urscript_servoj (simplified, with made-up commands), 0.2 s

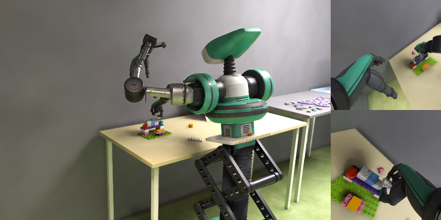R joints 65 -1 -50 70 17 -80 40, 629 67 851, -2 -1 -100, 99 14 -2, 16, tips 17 25 107, 17 67 108, 7 45 63, -10 43 56, -22 42 51. L joints 98 60 -45 110 76 -106 41, 489 263 1164, 0 0 -100, -100 0 0, 96, tips 15 12 123, 21 -106 124, 4 -106 125, -13 -107 122, -28 -104 102. Torso joints 202. Base. Camera -1095 1210 1428, 79 -56 -25, -57 -82 2
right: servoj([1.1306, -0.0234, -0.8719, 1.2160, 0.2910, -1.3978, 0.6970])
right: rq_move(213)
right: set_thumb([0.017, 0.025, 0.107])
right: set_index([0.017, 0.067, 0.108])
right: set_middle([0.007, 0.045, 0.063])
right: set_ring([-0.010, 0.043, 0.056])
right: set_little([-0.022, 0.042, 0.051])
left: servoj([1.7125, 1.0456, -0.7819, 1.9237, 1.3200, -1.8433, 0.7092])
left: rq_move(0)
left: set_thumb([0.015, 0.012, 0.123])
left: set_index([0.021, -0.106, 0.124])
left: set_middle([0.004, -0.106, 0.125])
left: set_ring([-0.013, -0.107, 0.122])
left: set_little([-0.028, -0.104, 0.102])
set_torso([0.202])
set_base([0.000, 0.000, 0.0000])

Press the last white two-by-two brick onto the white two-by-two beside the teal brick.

right: servoj([1.1588, -0.0168, -0.9437, 1.1679, 0.3208, -1.3470, 0.7651])
right: rq_move(253)
right: set_thumb([0.018, 0.037, 0.102])
right: set_index([0.019, 0.054, 0.102])
left: servoj([1.7122, 1.0450, -0.7819, 1.9238, 1.3205, -1.8432, 0.7102])
set_base([0.000, 0.000, -0.0001])
